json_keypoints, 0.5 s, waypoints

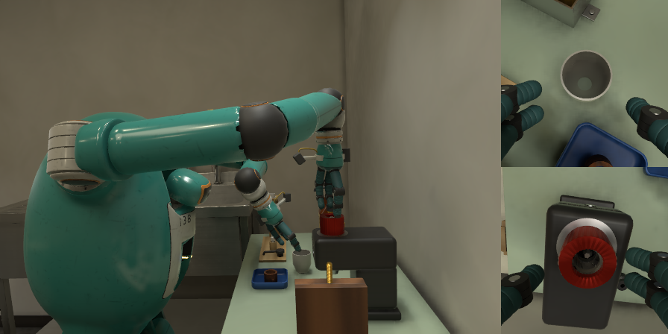R 486 -6 254, 0 1 -100, -19 98 1, 67, tips 0 -42 145, 12 41 147, -12 41 146. L 384 205 98, 47 23 -85, 45 -89 1, 69, tips 0 44 145, 12 -43 146, -12 -42 147. Base. Camera 394 -868 460, -10 99 -12, 99 10 -6
{"right": {"points": [485.3, -6.6, 374.1, 494.1, -48.0, 253.8, 477.4, 37.0, 254.5], "thumb": [0.0, -42.4, 144.9], "index": [11.5, 41.3, 146.5], "middle": [-11.5, 41.3, 146.3]}, "left": {"points": [328.4, 177.3, 200.7, 404.6, 165.4, 98.4, 364.1, 244.9, 98.0], "thumb": [0.0, 43.7, 145.2], "index": [11.5, -42.8, 146.3], "middle": [-11.5, -42.3, 146.5]}, "base": [0.0, 0.0, 0.000]}

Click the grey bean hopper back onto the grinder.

{"right": {"points": [438.1, -83.9, 388.9, 472.2, -125.6, 273.1, 448.7, -41.5, 268.8], "thumb": [0.0, -42.7, 144.9], "index": [11.5, 41.5, 146.5], "middle": [-11.5, 42.4, 146.3]}, "left": {"points": [330.4, 178.3, 198.3, 406.6, 166.4, 96.0, 366.0, 246.0, 95.6], "thumb": [0.0, 43.6, 145.1], "index": [11.5, -43.2, 146.3], "middle": [-11.5, -42.7, 146.5]}, "base": [-0.5, -0.4, 0.000]}
